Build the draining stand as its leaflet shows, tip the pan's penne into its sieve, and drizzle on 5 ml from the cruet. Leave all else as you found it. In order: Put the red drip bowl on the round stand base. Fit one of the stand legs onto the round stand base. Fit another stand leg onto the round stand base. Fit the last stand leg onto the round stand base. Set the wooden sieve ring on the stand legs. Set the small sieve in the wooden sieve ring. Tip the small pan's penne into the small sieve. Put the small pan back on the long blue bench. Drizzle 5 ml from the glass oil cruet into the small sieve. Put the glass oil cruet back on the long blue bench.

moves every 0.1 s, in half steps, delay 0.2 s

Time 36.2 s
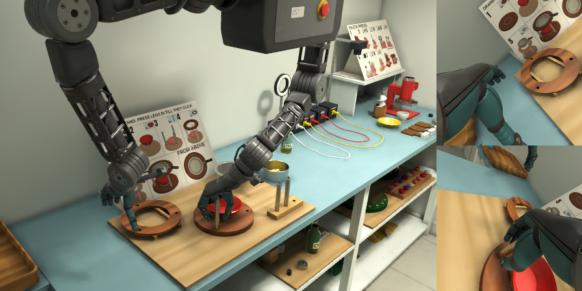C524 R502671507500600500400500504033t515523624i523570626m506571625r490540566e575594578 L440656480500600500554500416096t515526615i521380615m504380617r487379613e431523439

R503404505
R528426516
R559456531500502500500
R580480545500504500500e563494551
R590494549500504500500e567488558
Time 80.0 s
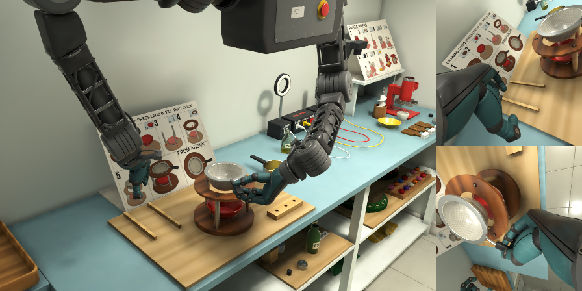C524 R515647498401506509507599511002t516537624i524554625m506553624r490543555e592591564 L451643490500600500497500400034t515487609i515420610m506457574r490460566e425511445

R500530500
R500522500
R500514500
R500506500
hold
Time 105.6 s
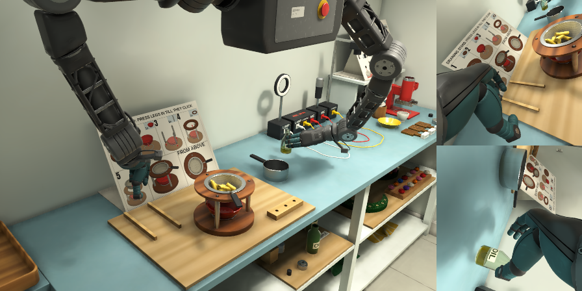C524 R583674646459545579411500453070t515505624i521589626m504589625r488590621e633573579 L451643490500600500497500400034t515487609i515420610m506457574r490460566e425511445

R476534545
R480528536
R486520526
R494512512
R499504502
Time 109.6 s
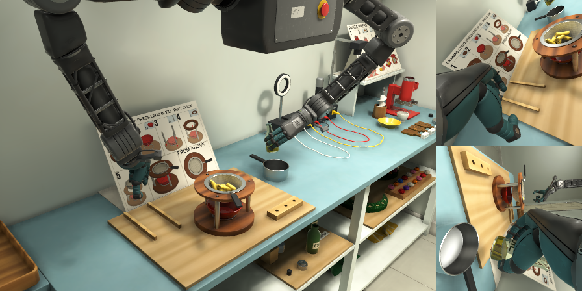C524 R551655596433571522459489409041t516517624i521573625m504573625r487571622e646550608 L451643490500600500496500400034t515487609i515420610m506457574r490460566e425511445

R461466413486470493500
R459466411484470493500t498529492
R459468413484470493500
R459470413486470493500e454540523
R459474411486468493500e452552507
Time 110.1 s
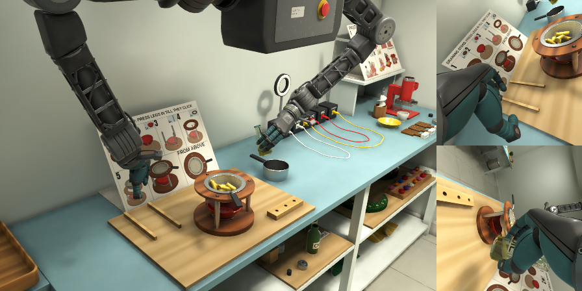C524 R541646572436577493485479404041t514517624i521573625m504573625r487572622e635554623 L451643490500600500497500400034t515487609i515420610m506457574r490460566e425511445

R459478413486470493500
R460484419486472493500
R463488420488472493500
R463492422488474494500
R463496422488474494500t501529493
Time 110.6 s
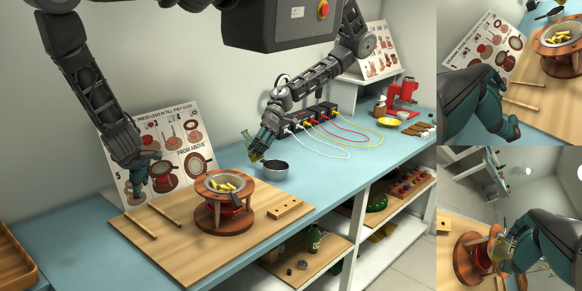C524 R531641548446578468509467406041t514517624i521573625m504573625r487572622e621569622 L451643490500600500497500400034t515487609i515420610m506457574r490460566e425511445

R463498422486474493500
R464498424485476489500
R472498435486478483500
R482500449486484475500
R494500473486492468500
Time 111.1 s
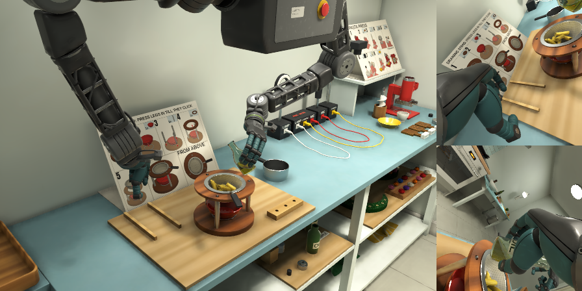C524 R522641527464577447526454415041t514517624i521573625m504573625r487572622e602584614 L451643490500600500497500400034t515487609i515420610m506457574r490460566e425511445

R502500489488496466500
R506502499488498466500
R504504499488500466500
R502504500490502467500t502530493
R502506500491500471500
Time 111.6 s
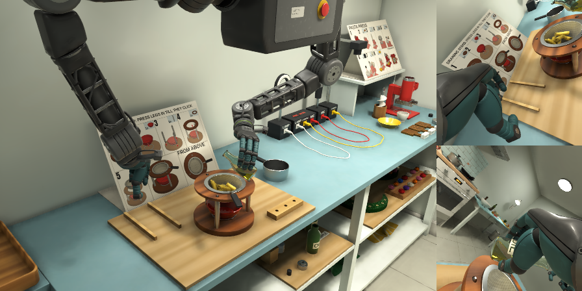C524 R523641522490577437513438422041t514517624i521573625m504573625r487572622e594587611 L451643490500600500496500400034t515487609i515420610m506457574r490460566e425511445

R502504500493500479500
R500502500497500486500
hold
hold
hold
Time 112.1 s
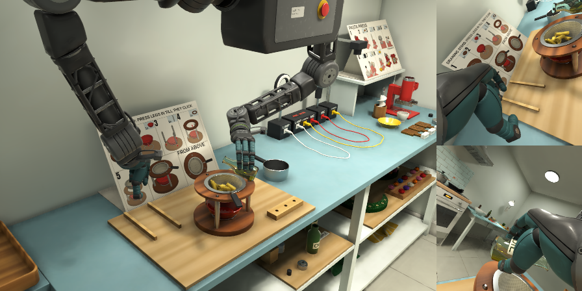C524 R524642522503575433501433425041t515517624i521573625m504573625r487572622e591588610 L451643490500600500496500400034t515487609i515420610m506457574r490460566e425511445

R500502500495500487500
R500506500492500473500
R496508501491500469500
R496510501491500469500
R494510501491500469500
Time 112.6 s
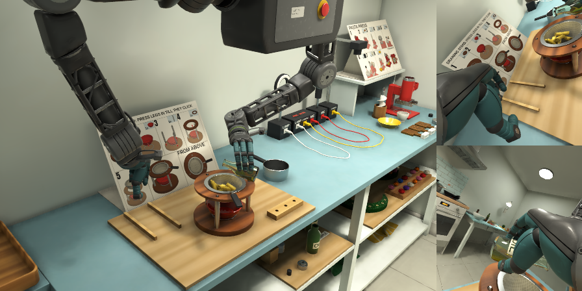C524 R524643522514570430490430429041t515517625i521573625m504573625r487572622e588589608 L451643490500600500497500400034t515487609i515420610m506457574r490460566e425511445

R494508501491500469500
R494500501492500473500
R496494501493500481500
R498494500498500490500
R498496500499500496500
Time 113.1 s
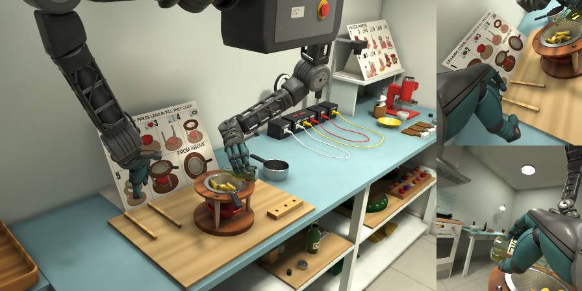C524 R523644522531558425473430434041t515517625i521573625m504573625r487572622e582591606 L451643490500600500496500400034t515487609i515420610m506457574r490460566e425511445

hold
hold
hold
hold
hold
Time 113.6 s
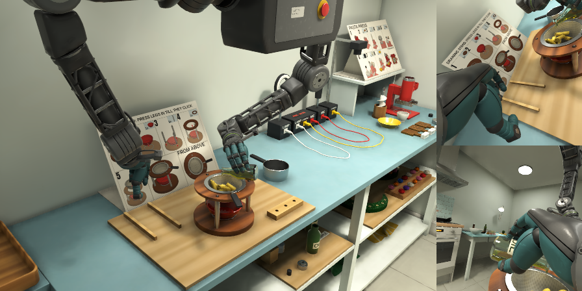C524 R523643522532557424471430435041t515517625i521573625m504573625r487572622e582591606 L451643490500600500496500400034t515487609i515420610m506457574r490460566e425511445

hold
hold
R502500500500500502500
R504504499505500511500
R506506499507500523500
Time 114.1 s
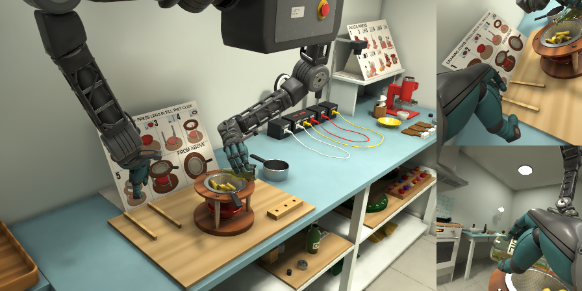C524 R523643522531558425473430434041t515517625i521573625m504573625r487572622e582591606 L451643490500600500496500400034t515487609i515420610m506457574r490460566e425511445

R506500499509500531500
R506492499510500535500t503530492i499486497
R506488499511500537500
R504488499510500535500
R502492500508500527500
